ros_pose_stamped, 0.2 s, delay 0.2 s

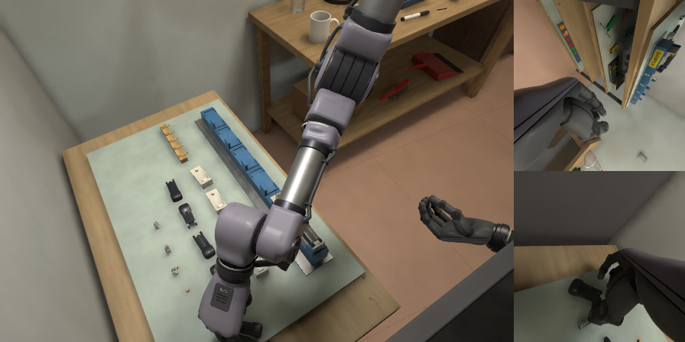R 494 -389 39, 0 0 -100, 100 -2 0, 18, tips 15 23 108, 23 70 110, 5 44 74, -11 40 66, -27 38 59. L 100 -61 41, -45 -80 40, -11 50 86, 10, tips 15 -34 124, 22 -59 125, 5 -59 125, -12 -60 122, -31 -61 110. Base. Camera 614 -269 707, -57 -25 -78, -34 94 -5
right_pose: {position: {x: 0.4943, y: -0.3888, z: 0.0387}, orientation: {x: -0.713, y: -0.701, z: 0.000, w: 0.002}}
right_gripper: {position: 0.0182}
right_thumb: {thumb_x: 0.0154, thumb_y: 0.0234, thumb_z: 0.1083}
right_index: {index_x: 0.0230, index_y: 0.0698, index_z: 0.1098}
right_middle: {middle_x: 0.0050, middle_y: 0.0435, middle_z: 0.0738}
right_ring: {ring_x: -0.0113, ring_y: 0.0398, ring_z: 0.0661}
right_little: {little_x: -0.0270, little_y: 0.0375, little_z: 0.0591}
left_pose: {position: {x: 0.0999, y: -0.0607, z: 0.0412}, orientation: {x: 0.496, y: -0.229, z: -0.068, w: 0.835}}
left_gripper: {position: 0.0097}
left_thumb: {thumb_x: 0.0153, thumb_y: -0.0345, thumb_z: 0.1244}
left_index: {index_x: 0.0215, index_y: -0.0592, index_z: 0.1254}
left_middle: {middle_x: 0.0050, middle_y: -0.0592, middle_z: 0.1253}
left_ring: {ring_x: -0.0119, ring_y: -0.0598, ring_z: 0.1218}
left_little: {little_x: -0.0310, little_y: -0.0610, little_z: 0.1096}
base: {forward: 0.0000, left: 0.0000, turn_left: 0.000}

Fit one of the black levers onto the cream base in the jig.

right_pose: {position: {x: 0.4915, y: -0.3819, z: 0.0246}, orientation: {x: -0.714, y: -0.700, z: 0.001, w: 0.001}}
right_gripper: {position: 0.0181}
right_thumb: {thumb_x: 0.0155, thumb_y: 0.0235, thumb_z: 0.1092}
right_index: {index_x: 0.0232, index_y: 0.0699, index_z: 0.1098}
right_middle: {middle_x: 0.0050, middle_y: 0.0436, middle_z: 0.0737}
right_ring: {ring_x: -0.0115, ring_y: 0.0406, ring_z: 0.0658}
right_little: {little_x: -0.0273, little_y: 0.0375, little_z: 0.0585}
left_pose: {position: {x: 0.1004, y: -0.0608, z: 0.0412}, orientation: {x: 0.496, y: -0.230, z: -0.068, w: 0.835}}
left_gripper: {position: 0.0096}
left_thumb: {thumb_x: 0.0154, thumb_y: -0.0345, thumb_z: 0.1244}
left_index: {index_x: 0.0215, index_y: -0.0592, index_z: 0.1247}
left_middle: {middle_x: 0.0050, middle_y: -0.0586, middle_z: 0.1246}
left_ring: {ring_x: -0.0124, ring_y: -0.0598, ring_z: 0.1219}
left_little: {little_x: -0.0311, little_y: -0.0615, little_z: 0.1095}
base: {forward: 0.0001, left: 0.0000, turn_left: 0.000}
